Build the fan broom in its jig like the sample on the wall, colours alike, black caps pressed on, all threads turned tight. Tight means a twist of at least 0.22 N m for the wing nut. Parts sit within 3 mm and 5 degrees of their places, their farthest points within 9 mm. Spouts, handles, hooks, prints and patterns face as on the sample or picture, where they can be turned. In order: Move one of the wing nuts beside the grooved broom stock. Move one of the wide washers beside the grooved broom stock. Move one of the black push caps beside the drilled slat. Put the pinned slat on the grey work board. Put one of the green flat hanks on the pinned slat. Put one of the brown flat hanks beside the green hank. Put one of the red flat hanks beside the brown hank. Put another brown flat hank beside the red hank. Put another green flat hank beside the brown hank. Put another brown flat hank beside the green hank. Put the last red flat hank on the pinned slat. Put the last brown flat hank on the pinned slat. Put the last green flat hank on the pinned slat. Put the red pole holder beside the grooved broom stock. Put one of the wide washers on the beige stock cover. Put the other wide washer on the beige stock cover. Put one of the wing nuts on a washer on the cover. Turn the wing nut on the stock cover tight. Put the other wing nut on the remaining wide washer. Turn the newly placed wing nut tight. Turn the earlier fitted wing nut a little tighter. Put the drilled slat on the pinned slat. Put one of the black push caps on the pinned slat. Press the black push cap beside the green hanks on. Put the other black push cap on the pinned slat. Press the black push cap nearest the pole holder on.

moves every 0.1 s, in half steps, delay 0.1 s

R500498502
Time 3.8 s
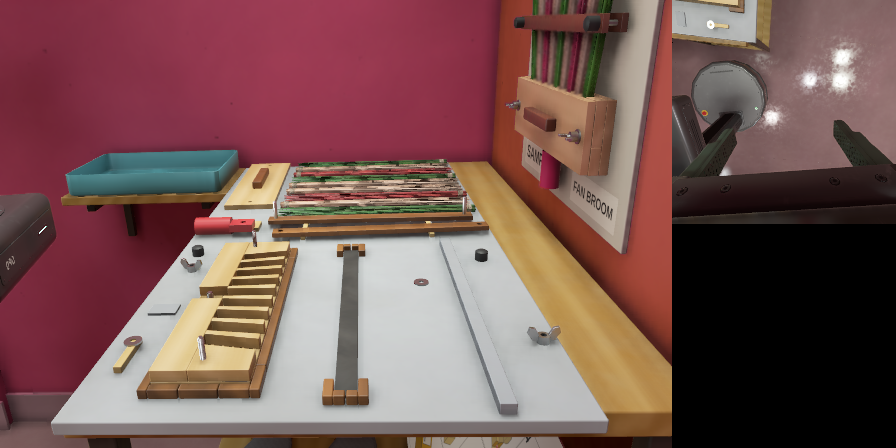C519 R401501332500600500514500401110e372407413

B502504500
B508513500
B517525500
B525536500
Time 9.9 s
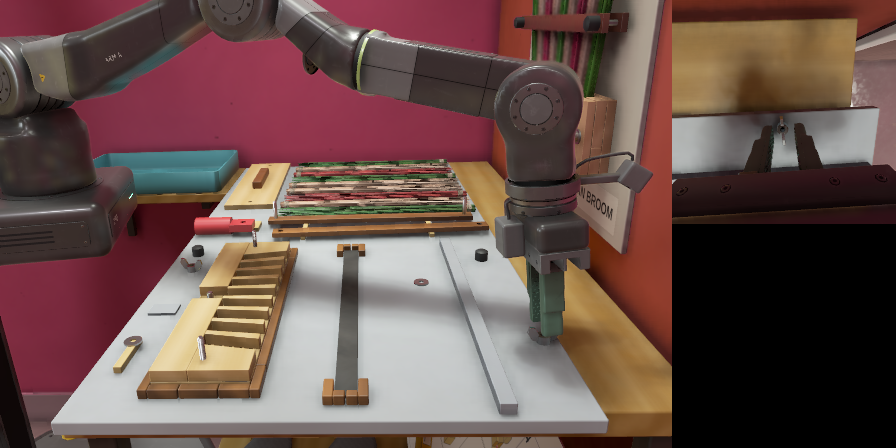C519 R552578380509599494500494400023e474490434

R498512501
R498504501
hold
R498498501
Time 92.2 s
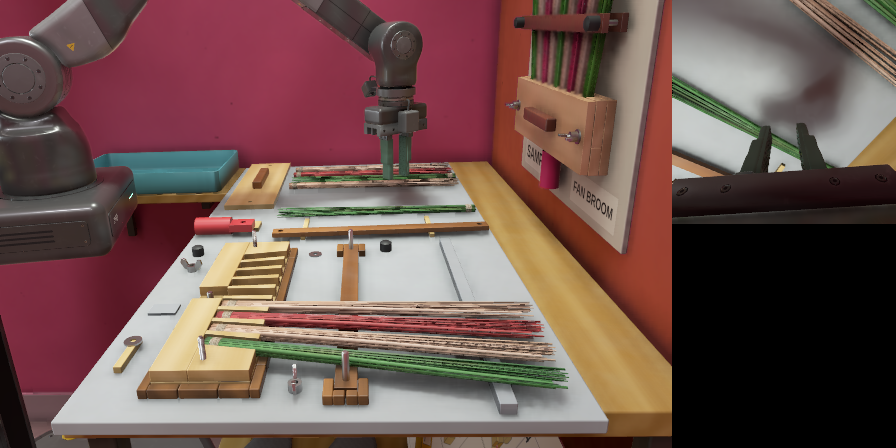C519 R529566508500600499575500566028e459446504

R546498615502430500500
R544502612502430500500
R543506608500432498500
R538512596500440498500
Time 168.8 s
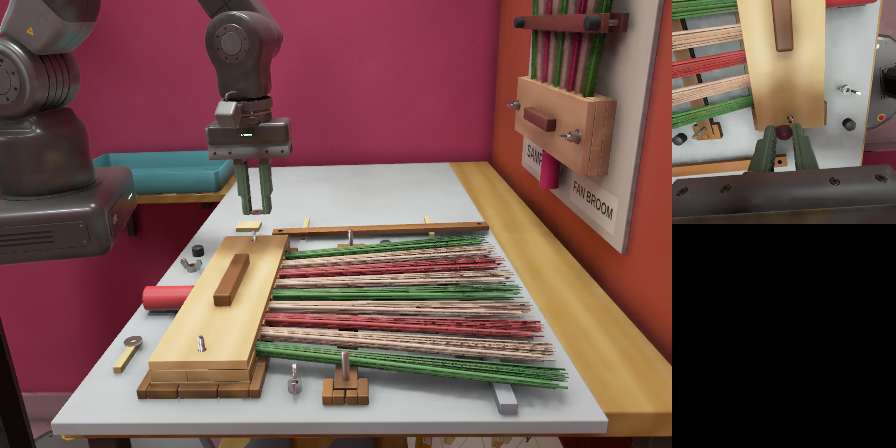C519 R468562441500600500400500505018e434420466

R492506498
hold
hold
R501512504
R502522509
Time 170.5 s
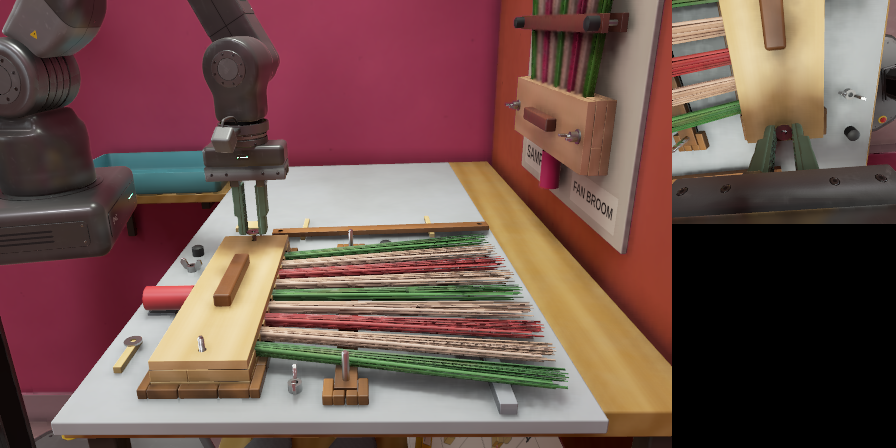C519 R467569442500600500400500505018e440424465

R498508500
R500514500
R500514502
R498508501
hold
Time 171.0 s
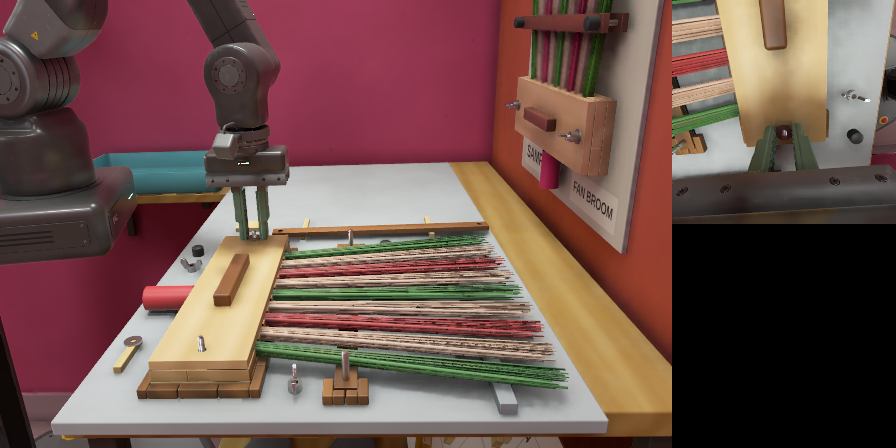C519 R467571442500600500400500505018e442426464

hold
hold
R500500502500502500511
hold
R498500500500500500500
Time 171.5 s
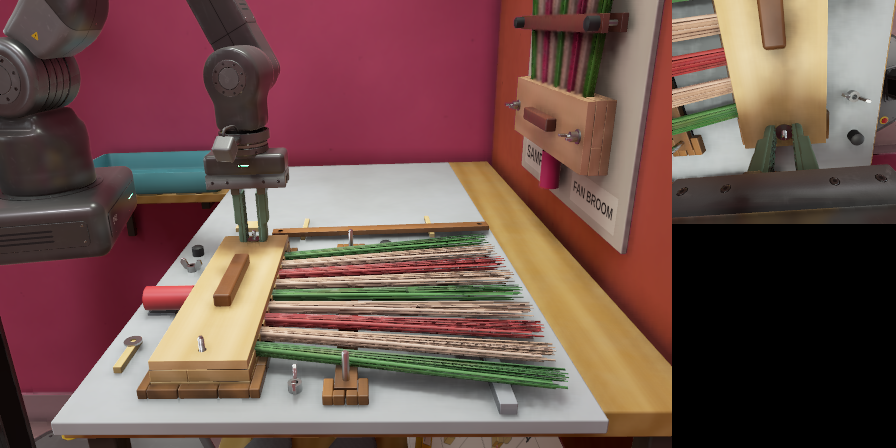C519 R467572442500600500400500506018e442427464

R498500500
hold
hold
R500494502
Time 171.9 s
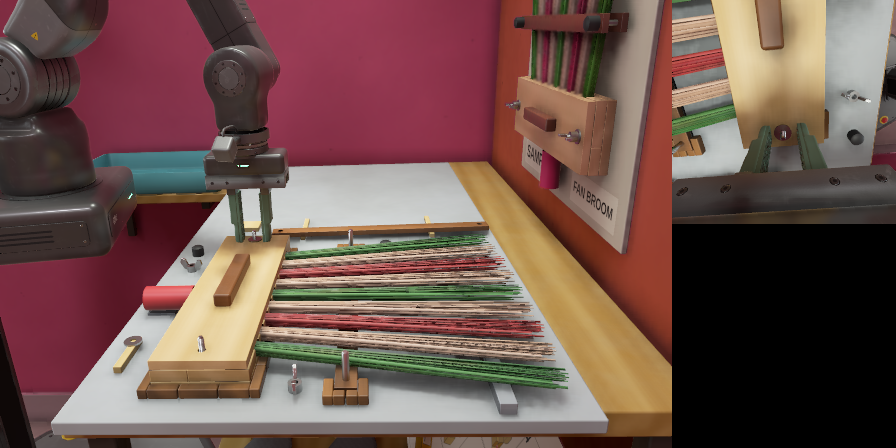C519 R467572442500600500400500505028e442427464

R500482502
R491470487
R479462462
R467466434
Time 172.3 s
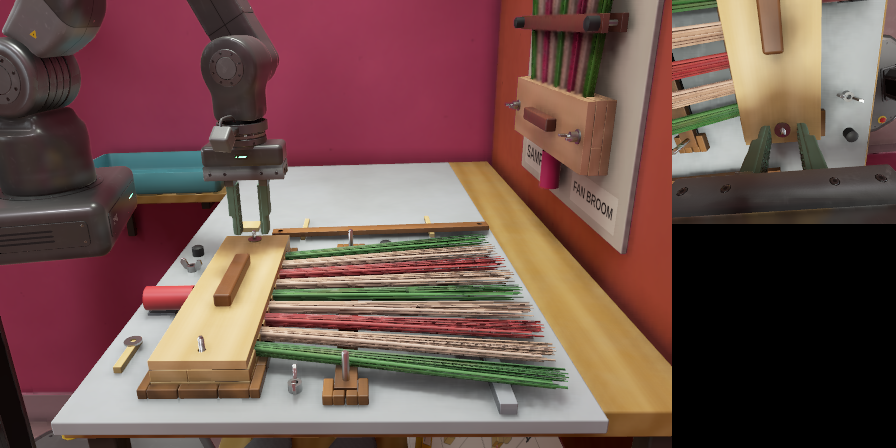C519 R465566438500600500400500505029e437423463

R458476413
R452488403
R451496401
R451500399
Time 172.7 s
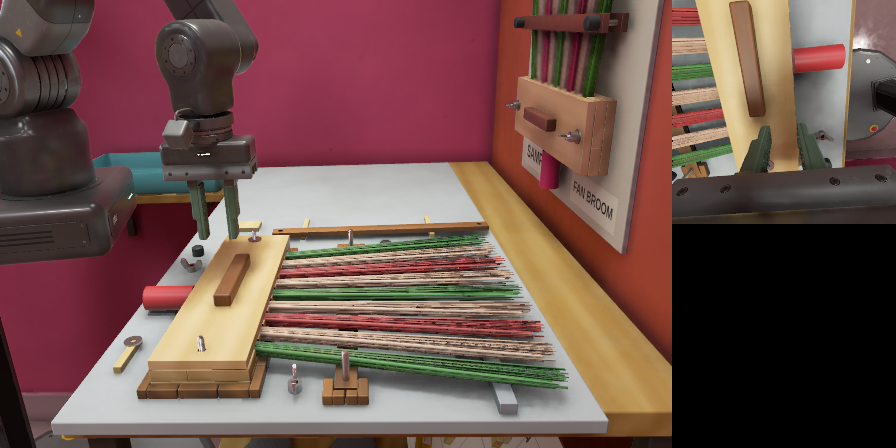C519 R456563419500600501400500505029e430421451

R451500399
R451502399
R451510401
R454522412
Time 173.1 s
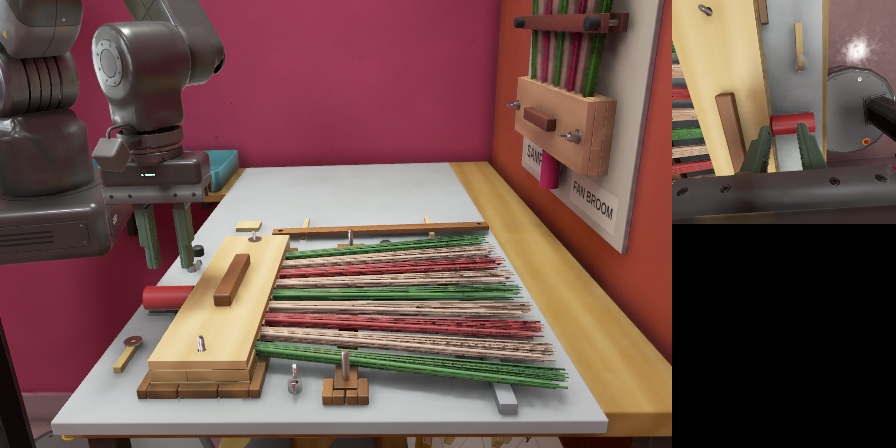C519 R445564397500600501400500505029e425424436

R464534429
R475540451
R488538474
R496526493
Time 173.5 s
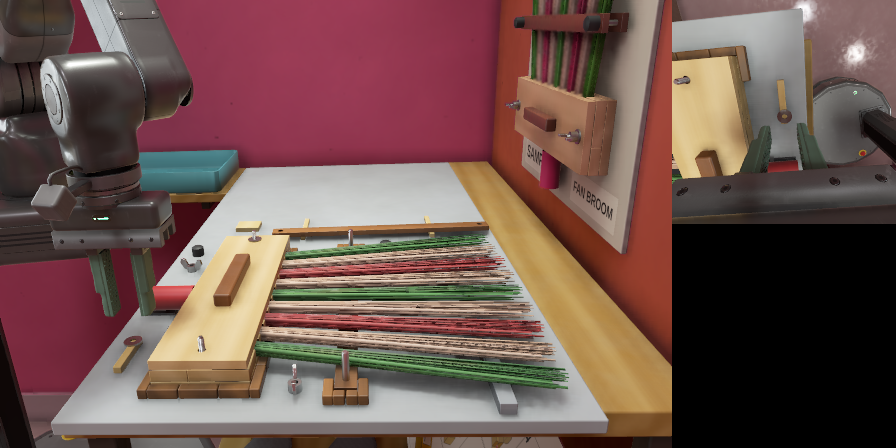C519 R440572386500600501400500505029e426431425

R498512500
hold
hold
hold
R500512502
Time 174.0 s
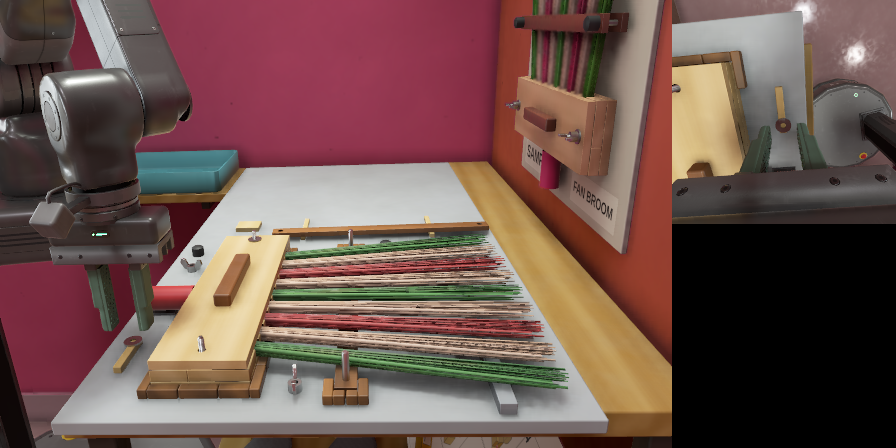C519 R440574385500600500400500505029e426432424

R500524502
R500524502
R500516502
hold
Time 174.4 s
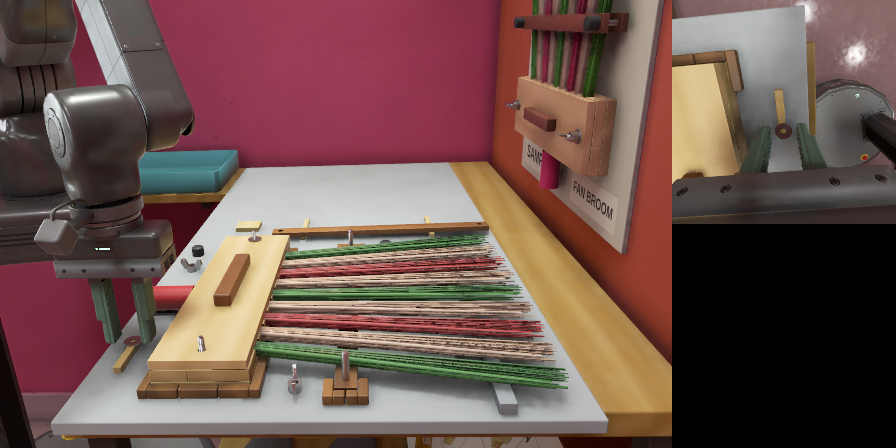C519 R440578385500600500400500505029e429435422

hold
hold
R500500502500500500471
hold
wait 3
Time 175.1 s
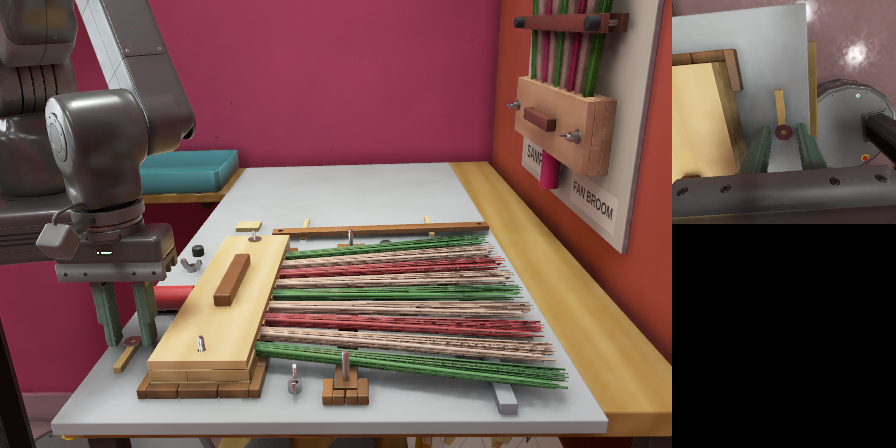C519 R440579386500600500400500505019e429435422

hold
R498492501
R498484501
R500466500
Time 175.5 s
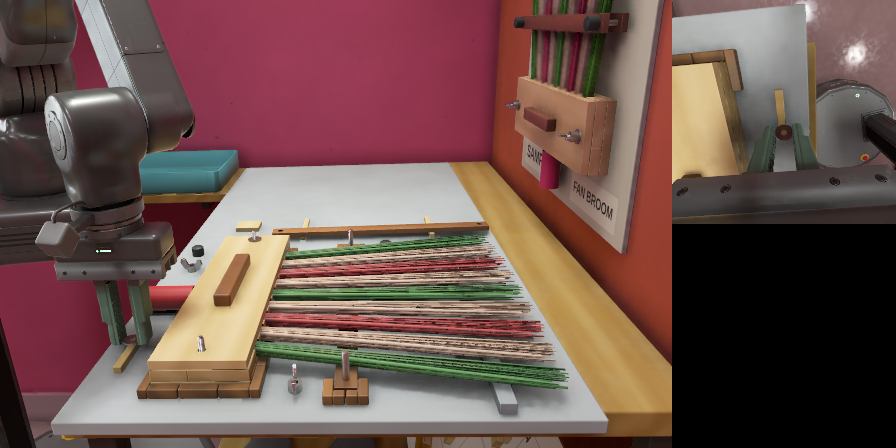C519 R440577385500600500400500505019e428434422

R505444497
R519428488
R537426474
R558442459
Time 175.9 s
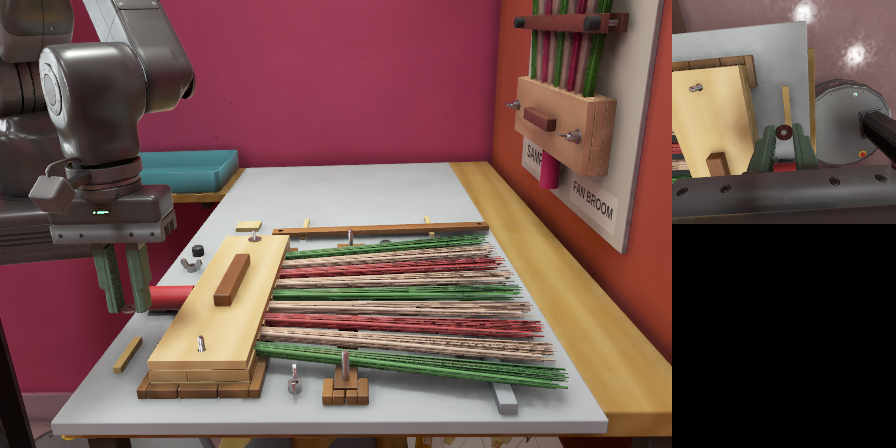C519 R444564383500600500400500505019e423427429

R571470448
R573492448
R565502454
R548508465
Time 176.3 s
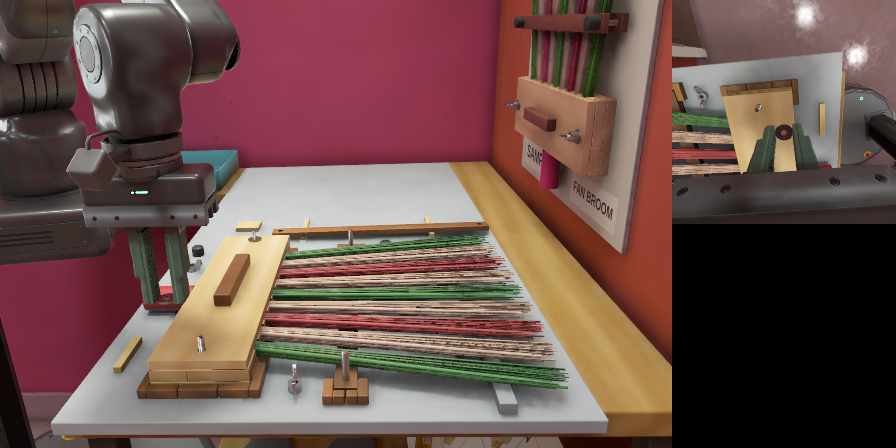C519 R458560372500600501400500505019e429432426

R531514477
R515512489
R505506497
hold
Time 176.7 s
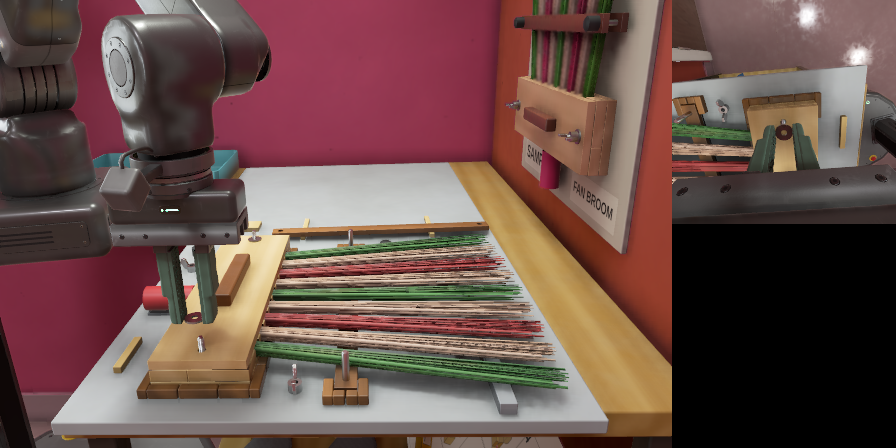C519 R463563368500600500400500505019e432436423

hold
hold
R499510506
R500520510
R500520508
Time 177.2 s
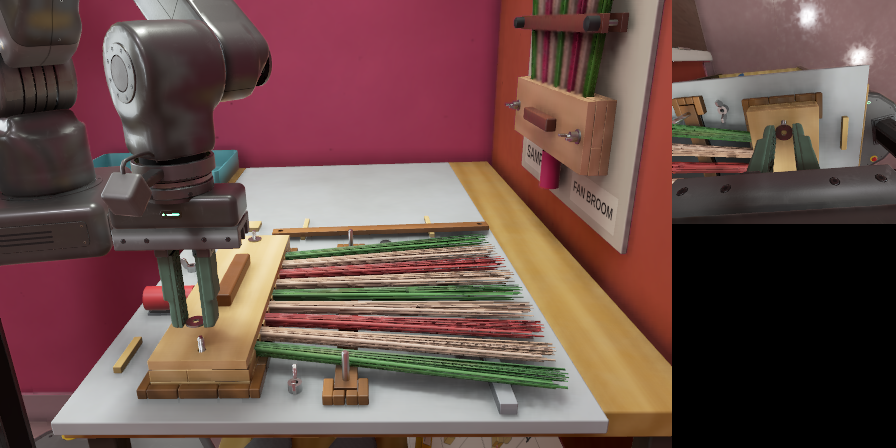C519 R463565369500600500400500505019e433437423

R501512504
R500506502
hold
hold
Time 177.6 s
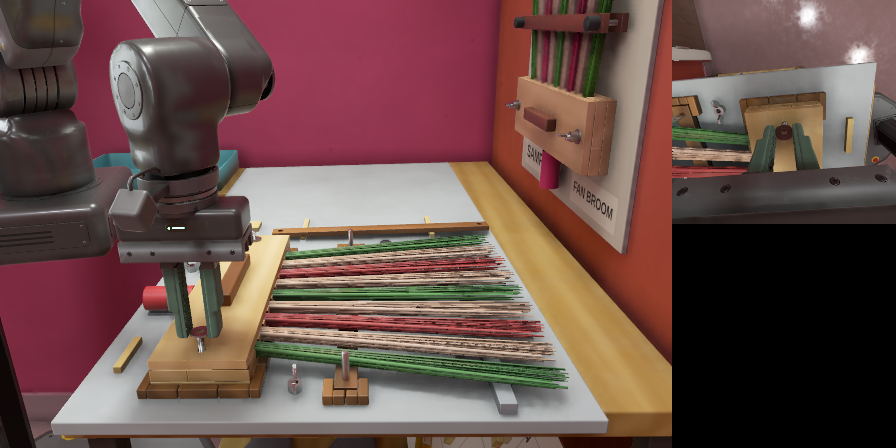C519 R463567369500600500400500505019e434438422

hold
R498504501
R498510501
hold
hold
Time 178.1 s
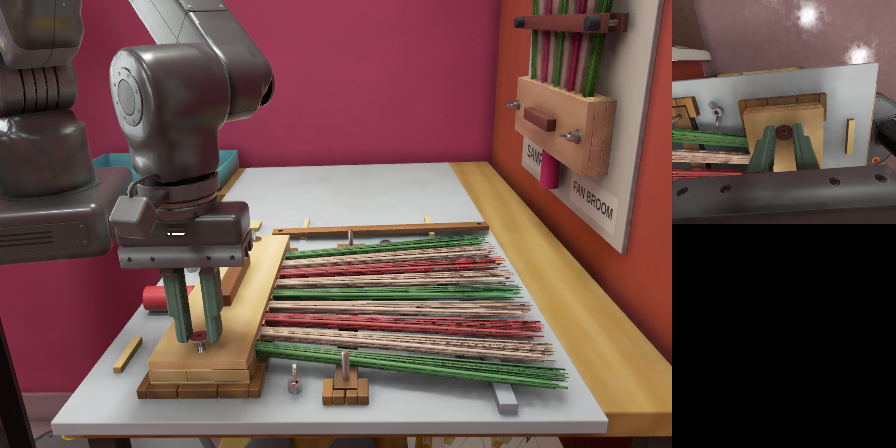C519 R463569369500600500400500505019e434439421

hold
R498506501
R500514502
R500514502
R500508502
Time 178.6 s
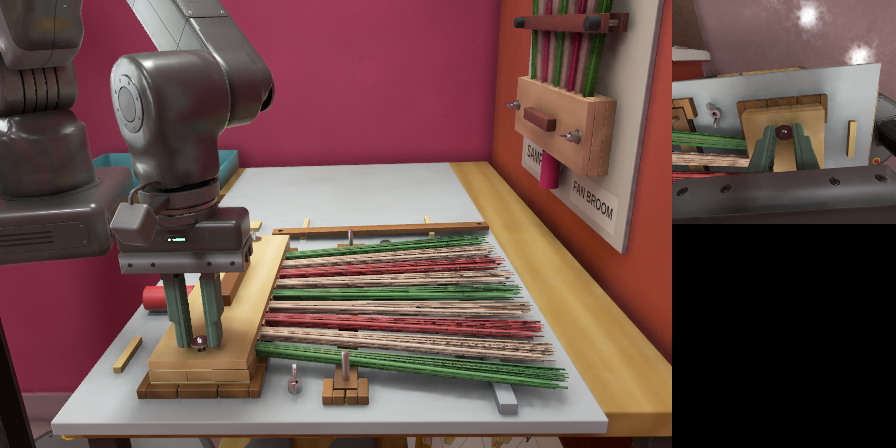C519 R463571369500600500400500505019e435440421

R498504501
hold
hold
R498498501500500500510
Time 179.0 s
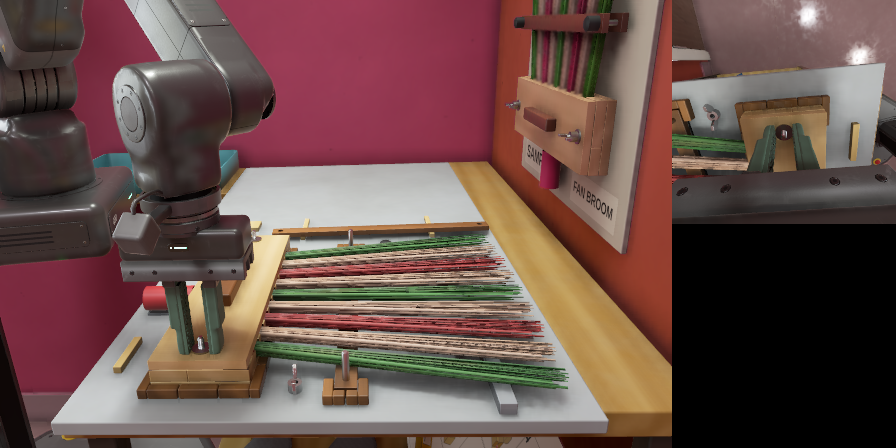C519 R463572369500600500400500505019e435441420

R500498502500500500507
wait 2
R498498501
hold
R498496501
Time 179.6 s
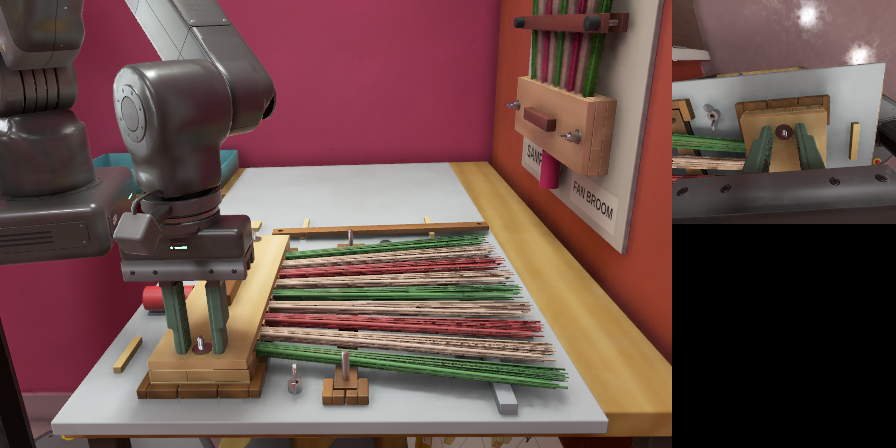C519 R463572369500600500400500505026e435441420

R498488501
R497476505500496500500
R490464531500484500500
R483460560500468500500
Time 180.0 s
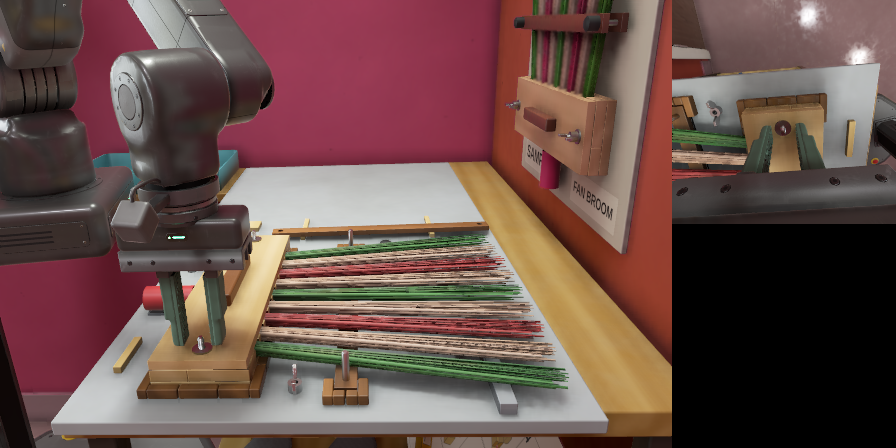C519 R463567371500600500400500500026e433437423

R473470592500452500500
R465484613500440500500
R463494623500434500500
R463496625500432500500
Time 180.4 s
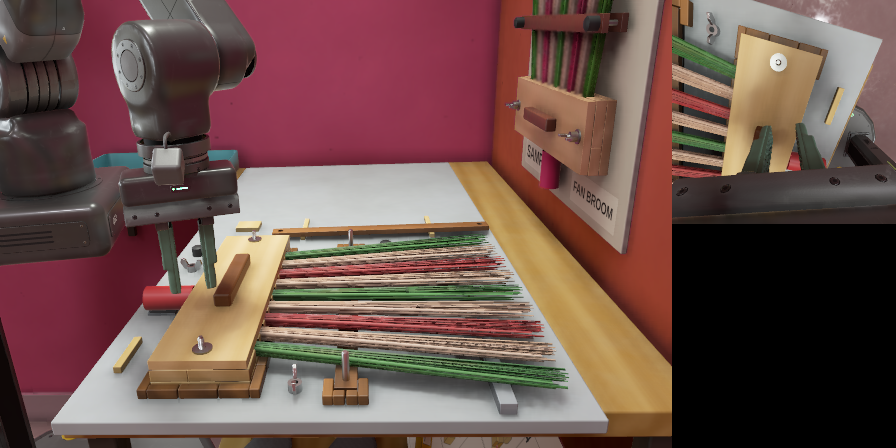C519 R456563394500600500408500460026e429427436

R463498625500432500500
R463500625502434500500
R464504621502436500500
R465510613500438500500
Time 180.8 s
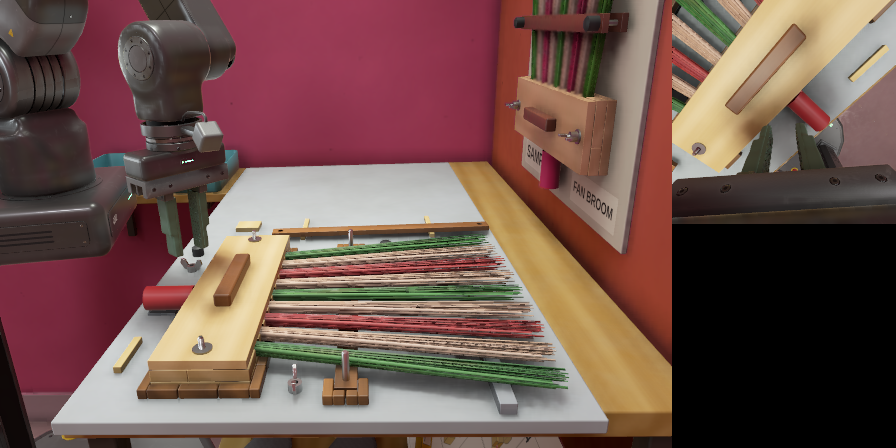C519 R449564420500600500438500421026e427420451

R472522596500448500500
R479532575502462500500
R487538544502478500500
R493534521500488500500
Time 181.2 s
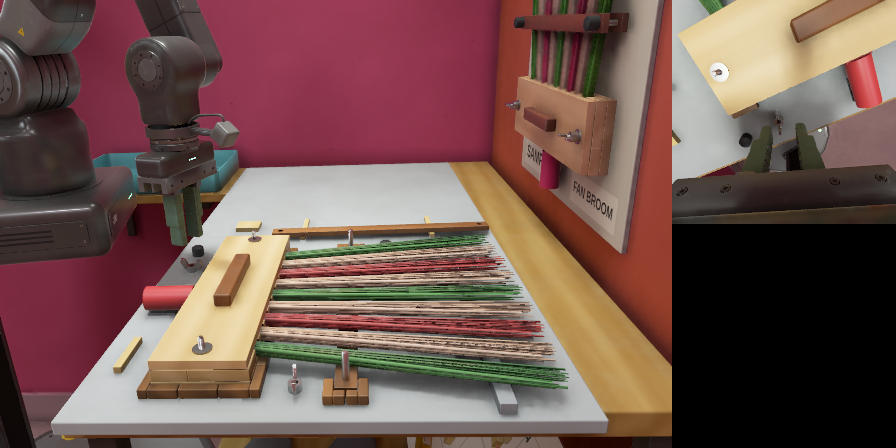C519 R444570436500600500464500407026e433422458

R496520507
hold
hold
hold
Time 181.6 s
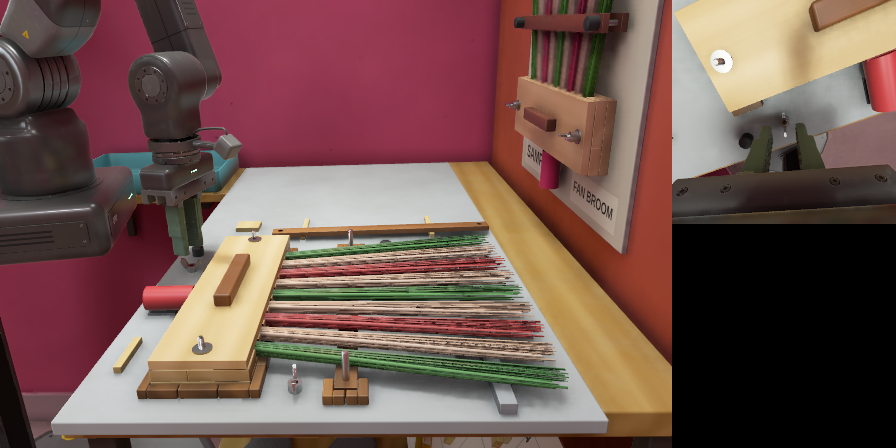C519 R444572437500600500466500406026e436424457

hold
hold
R500498500
hold
R500500500
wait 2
R498514501
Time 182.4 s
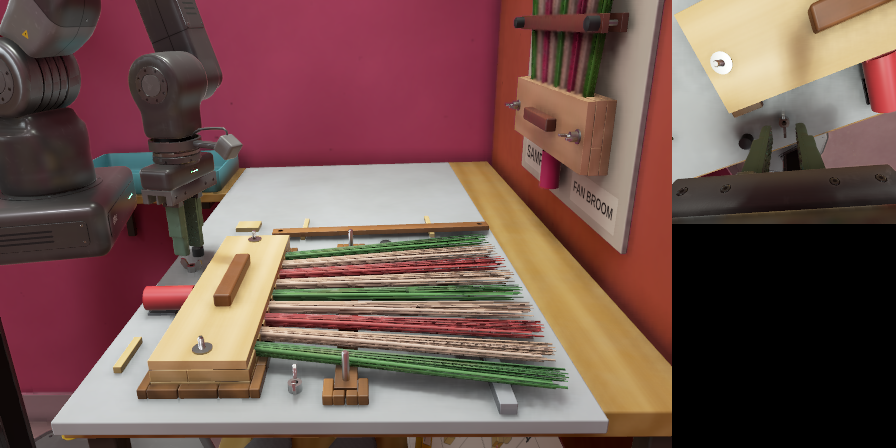C519 R444572437500600500466500406026e436424457

R498530500
R498534500
R498528500
R498516501
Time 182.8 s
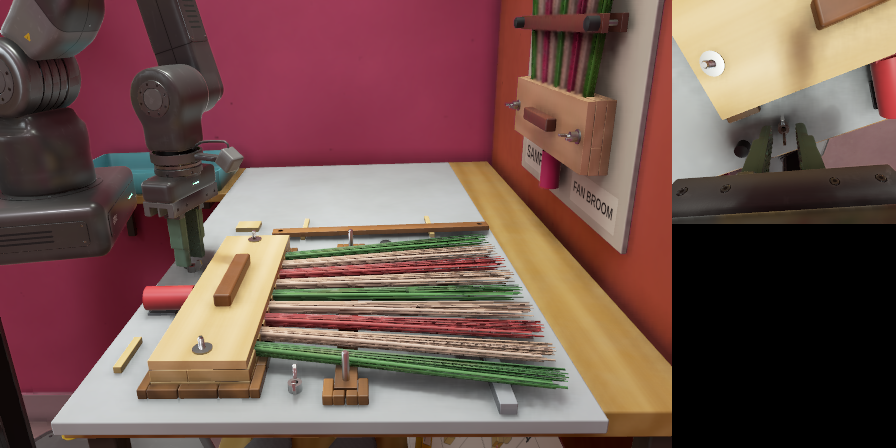C519 R444578436500600500466500406026e443429454

hold
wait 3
R498500501500500500474
hold
hold
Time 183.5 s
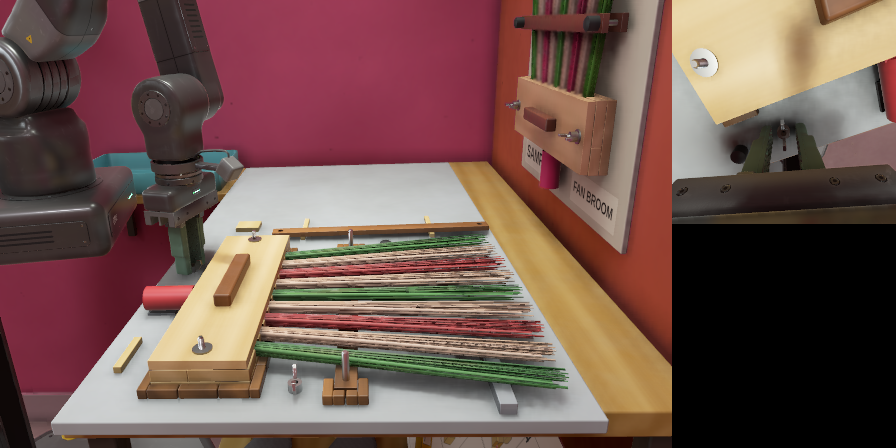C519 R444580436500600500466500406026e444430454

hold
hold
hold
R500486500
R500466500
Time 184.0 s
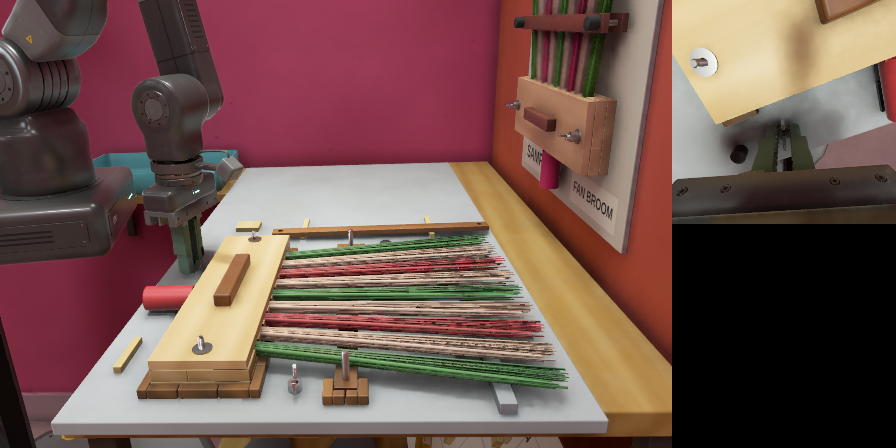C519 R444580436500600500466500406013e443429454

R503440503
R511418505
R535416509500498500500
R568434515500496500500
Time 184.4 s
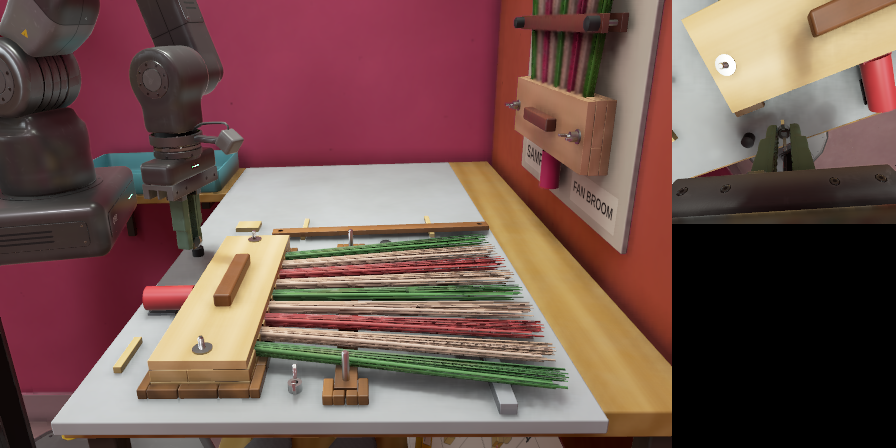C519 R446566437500600500466500406013e428418461

R588464518500494500500
R590490518502494500500
R571506514
R547516510500498498500
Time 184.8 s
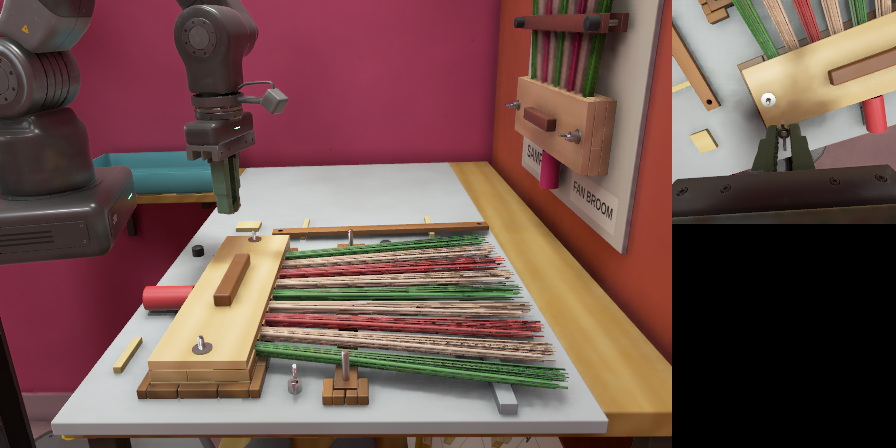C519 R464559440499600500470500405013e431419465

R523514506
R508506502
hold
hold
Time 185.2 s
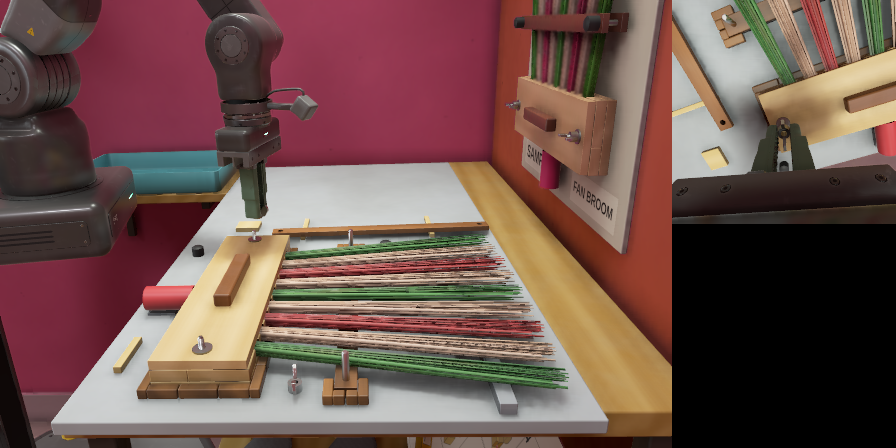C519 R469562441500600500471500404013e434421465

hold
R491512504
R484522508
R488522507
R495514503
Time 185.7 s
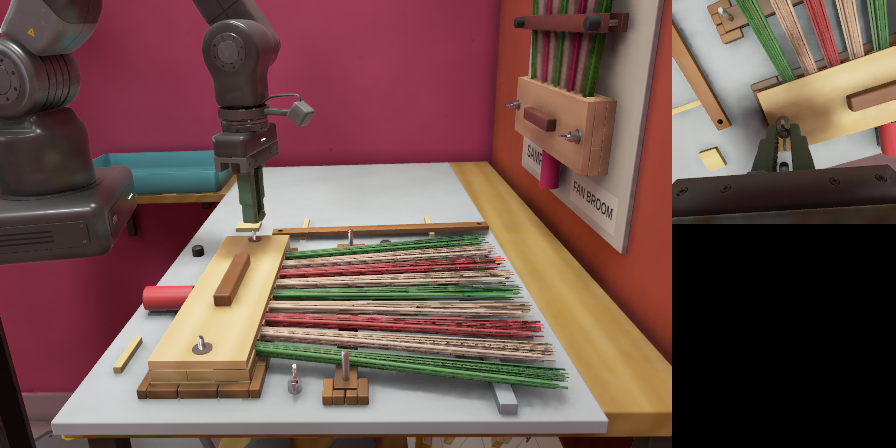C519 R467565442500600500471500404013e436422465

hold
hold
hold
R500504502
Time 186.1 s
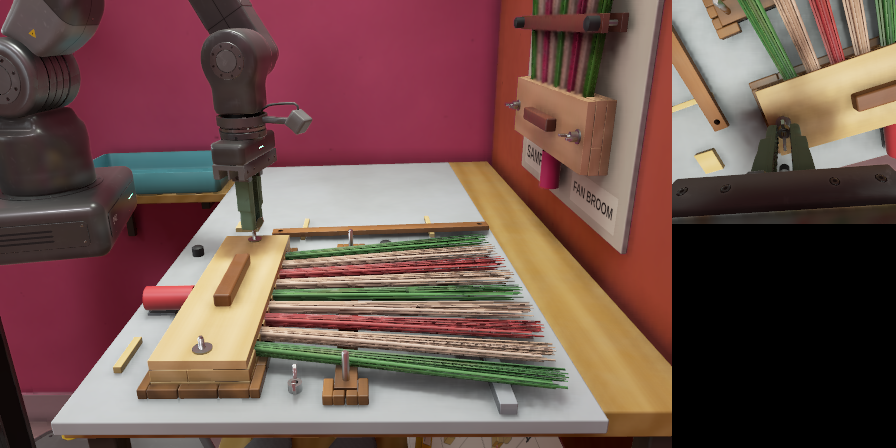C519 R467566442500600500471500404013e437423465

R500510502
hold
hold
hold
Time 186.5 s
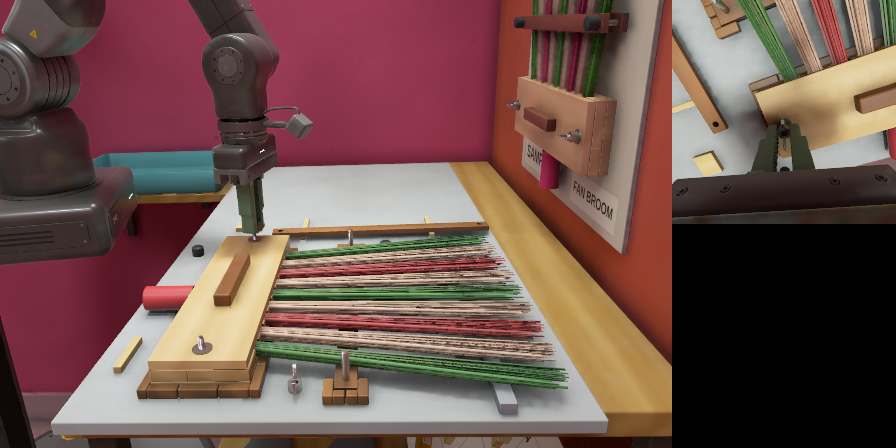C519 R467568442500600500471500404013e439424465

hold
R498506501
R498514501500506500500
R498510500500544500500
R498502500500588500500
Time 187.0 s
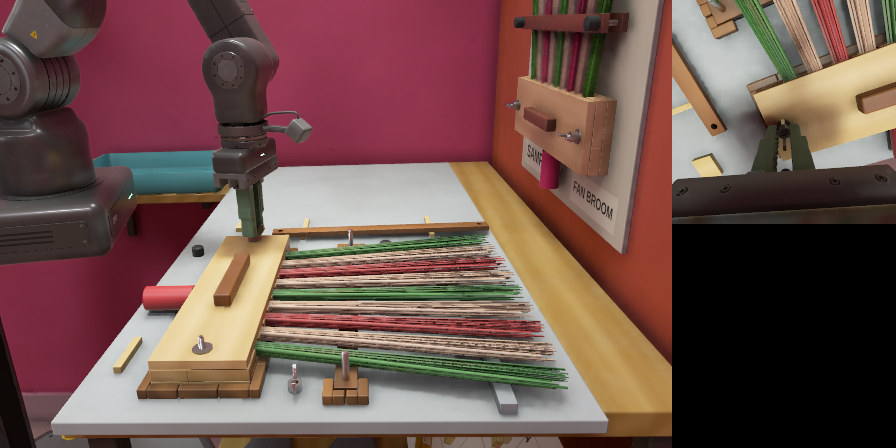C519 R467569442500600500459500409013e440425464

R498502500500610500500
R498502500500606500500
R498502500500568500500
hold
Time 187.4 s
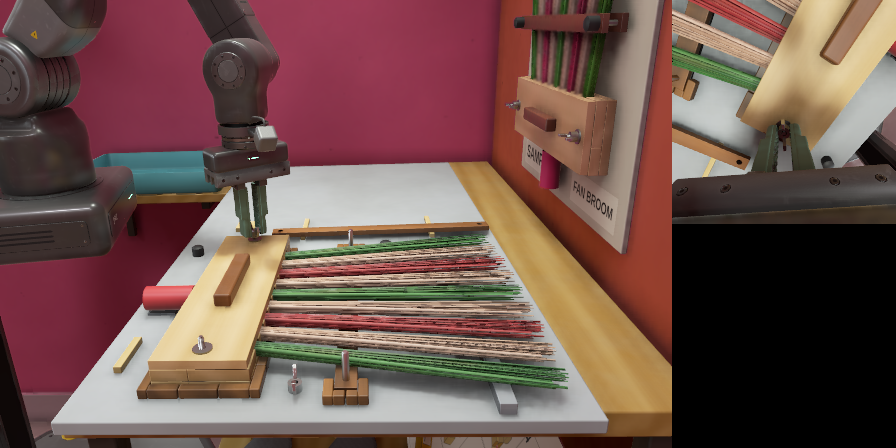C519 R467569442500600500411500455013e440425465

hold
hold
R498502500500500500527
hold
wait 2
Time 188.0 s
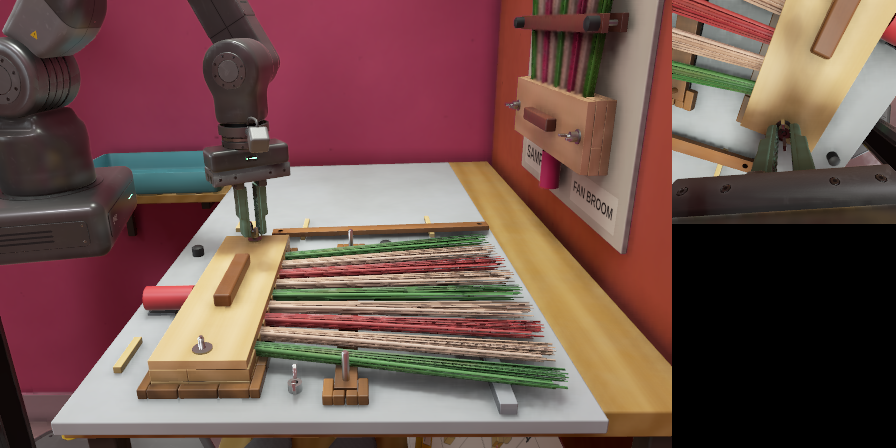C519 R467570442500600500410500457025e440425464

R498500500
hold
R498498491
R499498473
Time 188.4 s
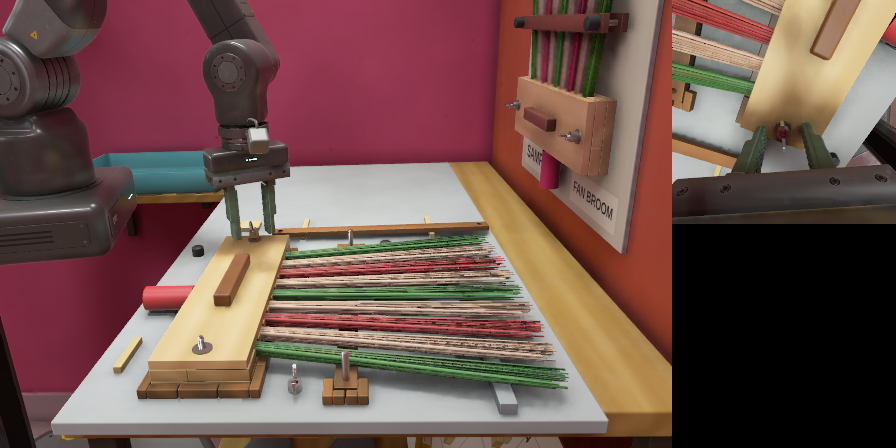C519 R467570441500600500410500457040e440425464

R493496463
R482498465
R471498476
R464498489
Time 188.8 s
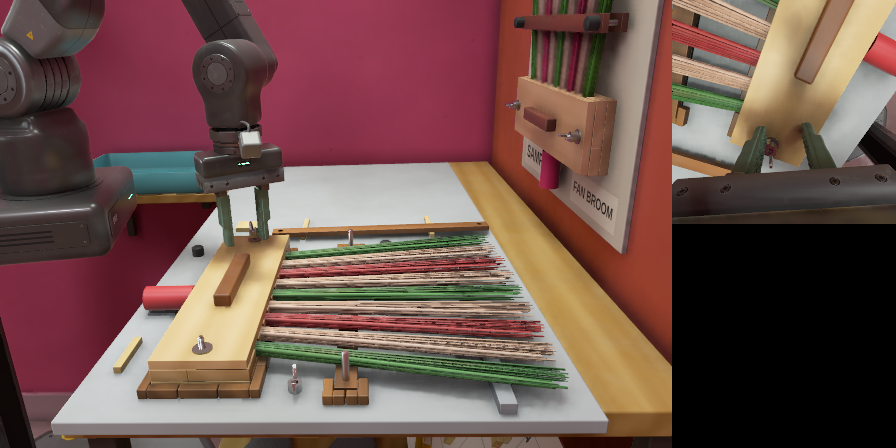C519 R464570434500600500410500457041e439425459

R458498512
R458500543
R473500557
R496498550
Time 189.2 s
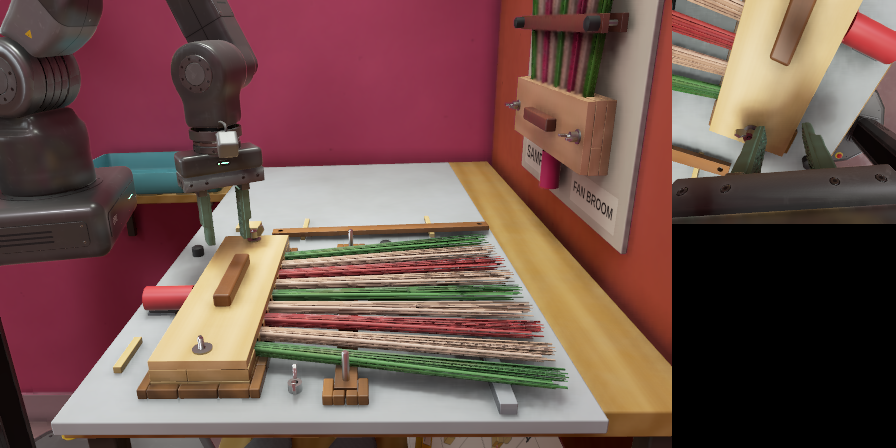C519 R457570441500600500410500457040e437423463

R521498530
R535500515500500500500
R539500491
R539500458
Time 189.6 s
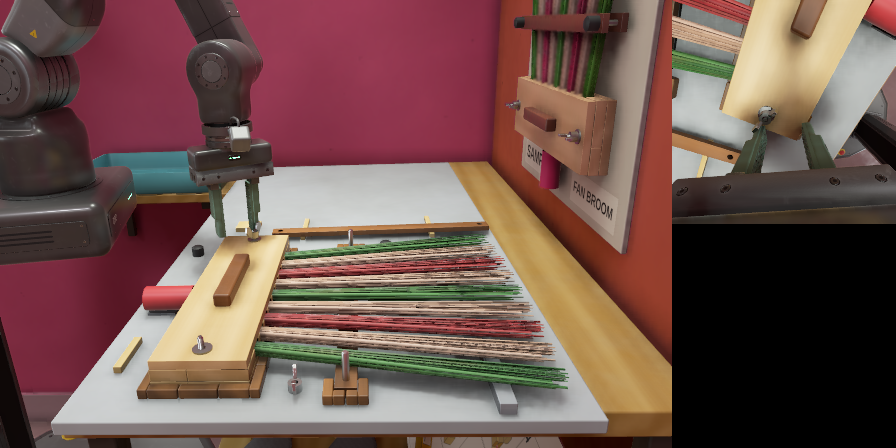C519 R463570444500600500410500457040e439424465

R522500444
R498500452
R474498471
R462498488
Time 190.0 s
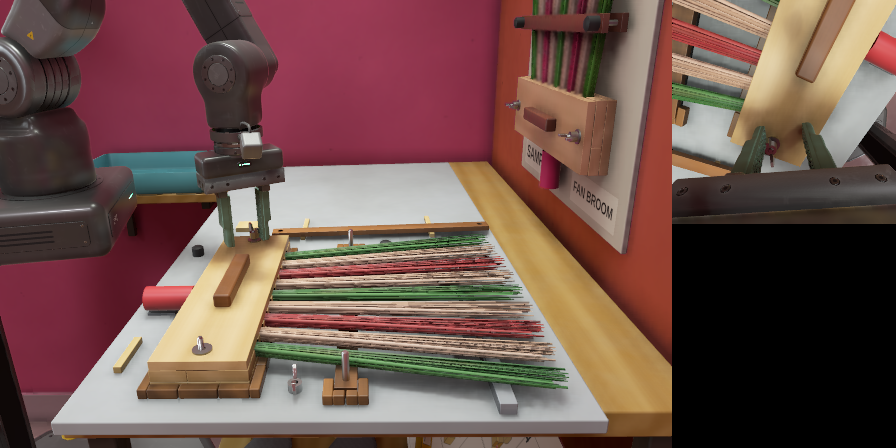C519 R464570435500600500410500457041e439425459

R458498512
R458500543
R473500557
R498498551
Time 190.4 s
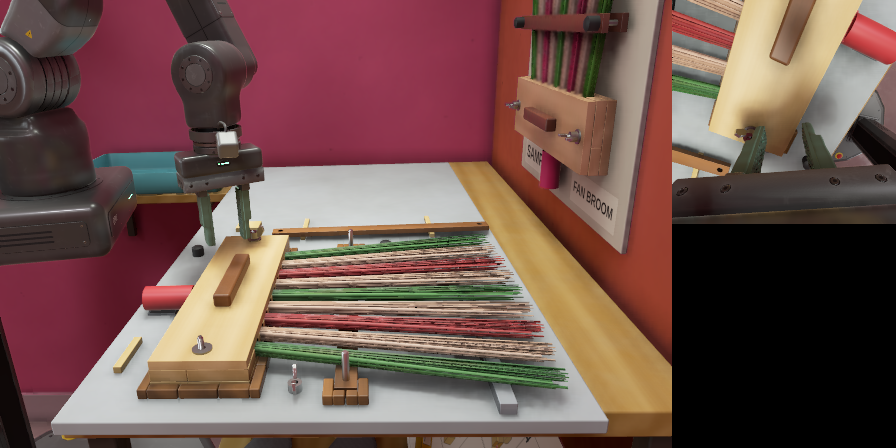C519 R457570441500600500410500457040e437423463

R521498530
R534500513
R537500491
R539500460
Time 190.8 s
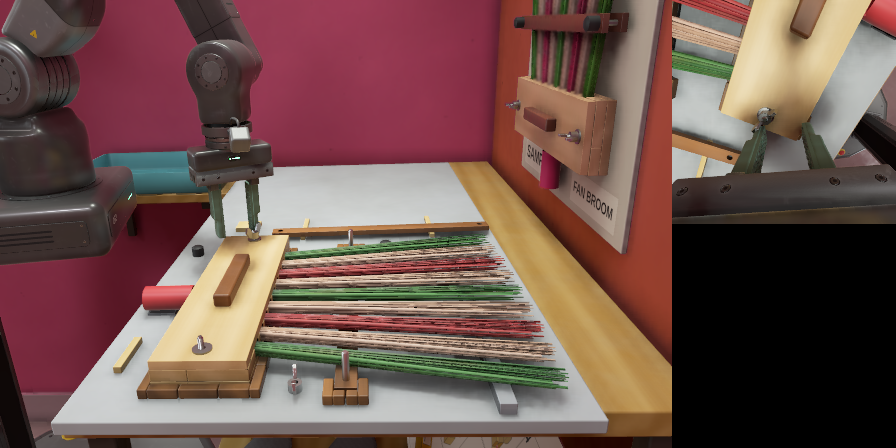C519 R463570444500600500410500457040e439424465

R524500446
R500500451
R475498469
R462498486
